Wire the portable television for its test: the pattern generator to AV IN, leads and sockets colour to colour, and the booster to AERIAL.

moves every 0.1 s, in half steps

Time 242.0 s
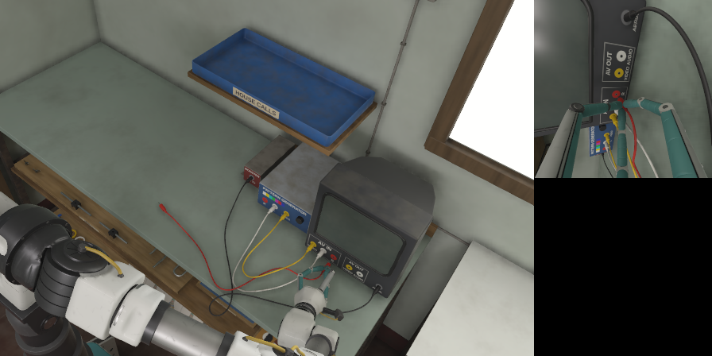C548 R568809443537539584445582486003t500492698i508502698m492502698e520711329

hold
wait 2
R494496501
hold
hold
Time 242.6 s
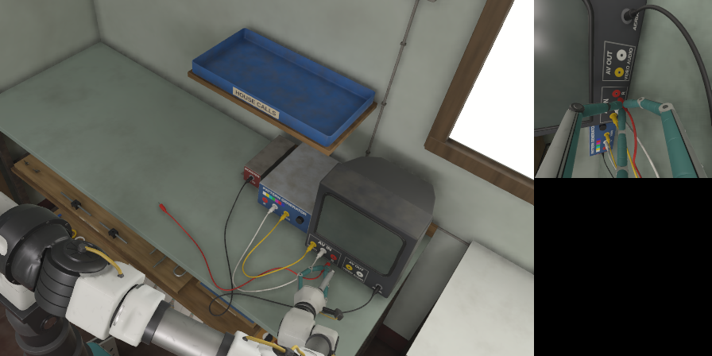C548 R567809444537539584445582486003t500492698i508502698m492502698e520711329

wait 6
R499496503
R503496505t500501499m505499498
R506494508i495499499m506499498
R507496510500502500500
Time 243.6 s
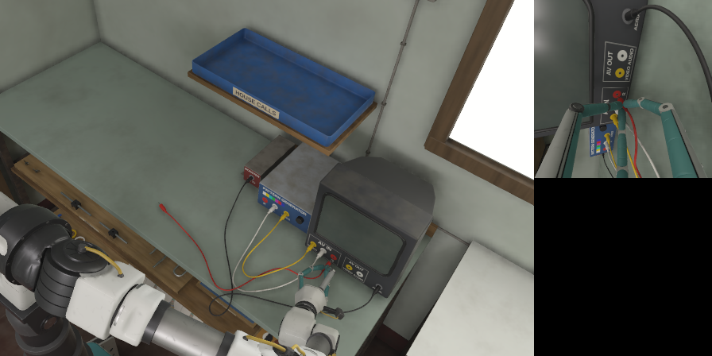C548 R568809444537539584445582486003t500493697i508502698m492502698e520712330

R505496509
R499498507
R498498505
R497498506
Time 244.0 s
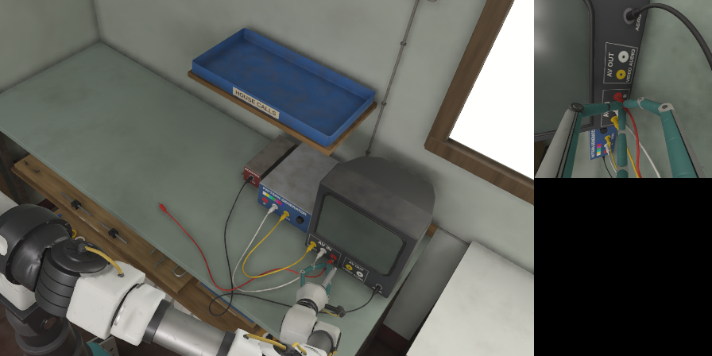C548 R569809446537539584445582486003t500493697i508502698m492502698e520712331

R498498505
R499498507
R501496506
R501494506
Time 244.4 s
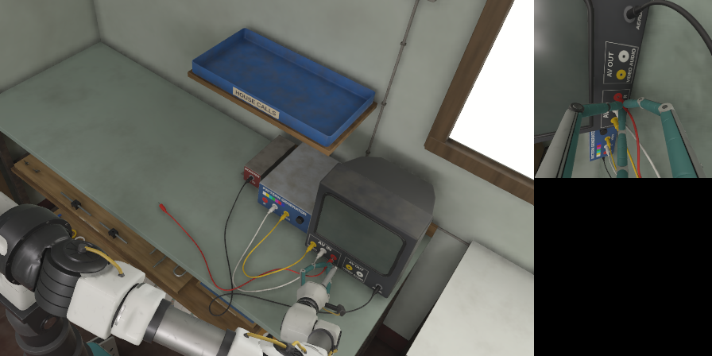C548 R570810447537539584445582486003t500493697i508502698m492502698e521713332

R500494504
hold
hold
hold
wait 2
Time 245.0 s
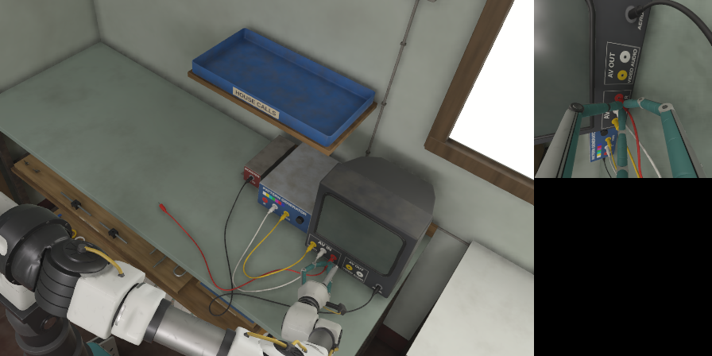C548 R570809447537539584445582486003t500493697i508503698m492503698e521713332

hold
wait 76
R501498506t500501500i494498498
R504498512m506498498
R506496515e507502521
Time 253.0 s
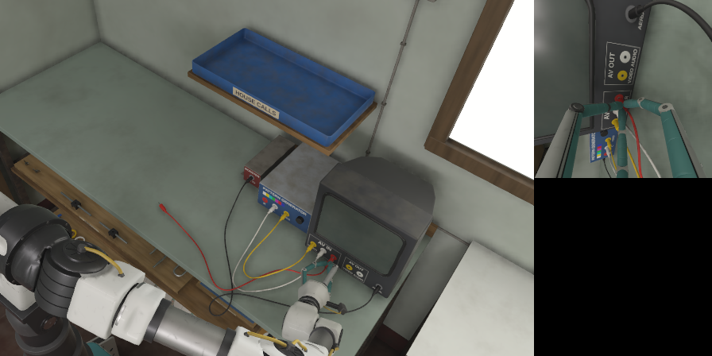C548 R571809448537539584445582486003t500493697i508503698m492503698e521713333

R507494517
R508492519
R509492518
R508490516
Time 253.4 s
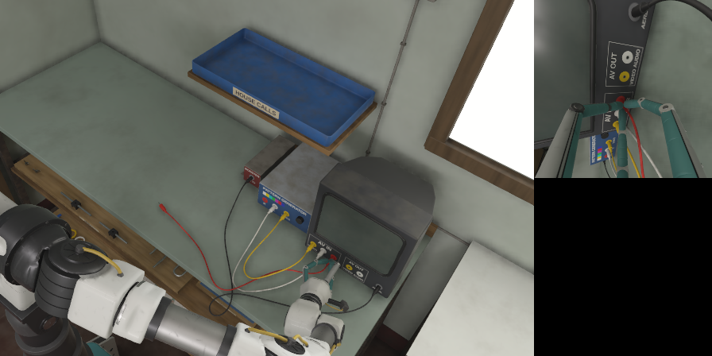C548 R572809450537539584445582486003t500494697i508504698m492503698e522713335

R507490512
R506488511i495497498m506498498
Rt500499500
hold
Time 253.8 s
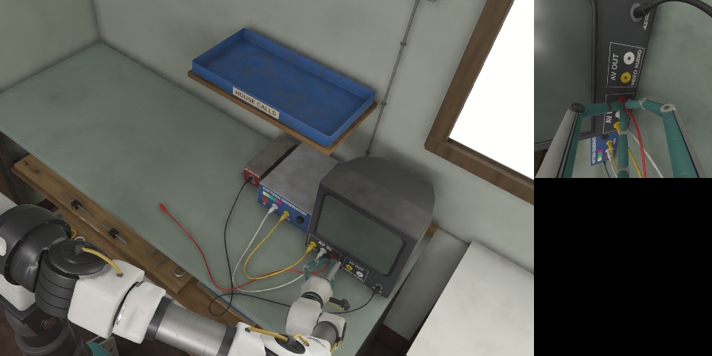C548 R573809450537540584445582485005t500494697i508506698m492506698e522712335

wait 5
R500494504
R496496500
R494498497
R493500495m505496498
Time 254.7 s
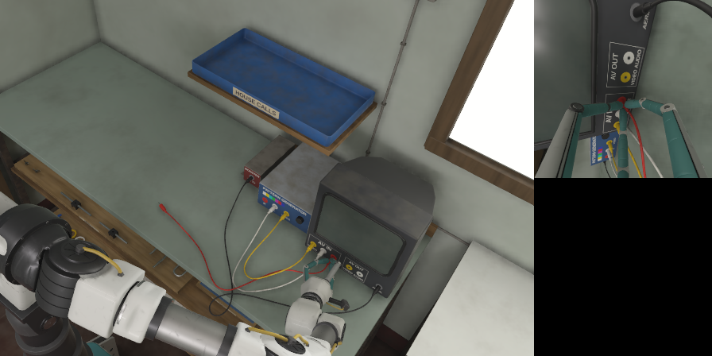C548 R572809450537540584445582486004t500493697i509505698m492504698e522712334

R493500495t500498501i497498499m502499499
Rt500493502i502502501m497502501
Rt500491502i506505501m493505501
Rt500493502i507505502m493505502
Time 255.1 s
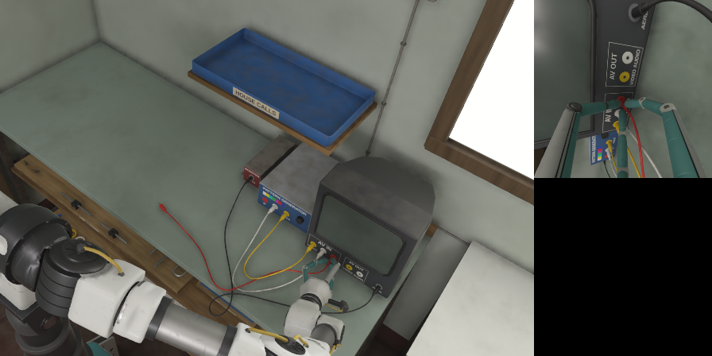C548 R572809449538539584445582486012t500486699i511506698m489506699e522713334

R496498500t500496501i504503501
hold
R497496499
R498494501
hold
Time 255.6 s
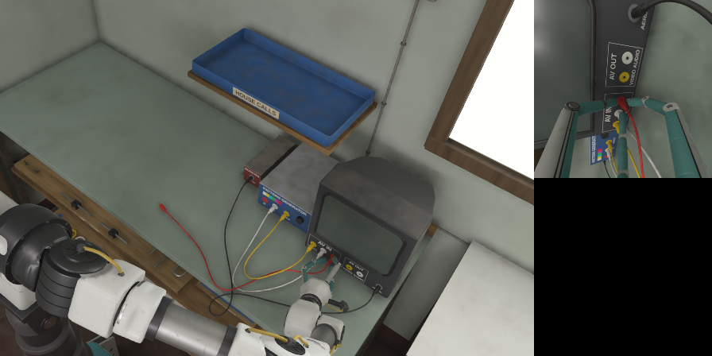C548 R572809449538539584445582486022t500482700i515509699m485508700e522713334

hold
hold
R496486493
R498474488
R492456481
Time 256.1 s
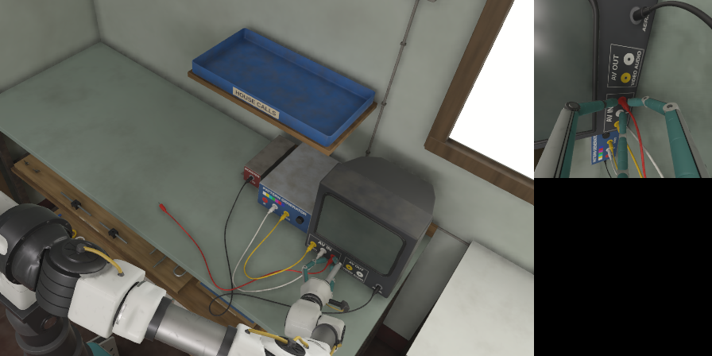C548 R572808448538539584445582486022t500482700i515509699m485508700e521711333

R482444480
R459434483499496498500
R434436492495492496500
R407456513494486492500
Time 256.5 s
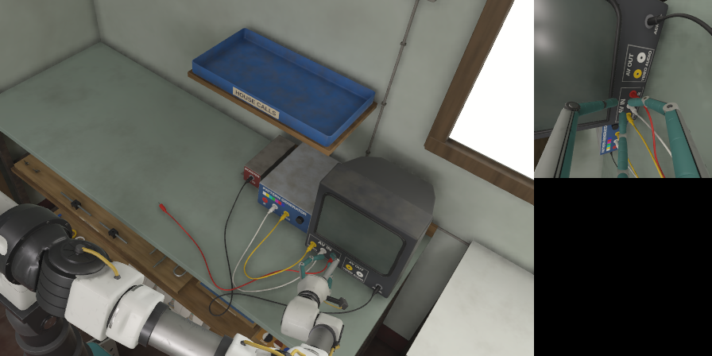C548 R567798445536540584446583484022t500482700i515509699m485508700e519706324

R388484532491480491500
R377502545488474490500
R374508549486472491500
R372504550488470490500
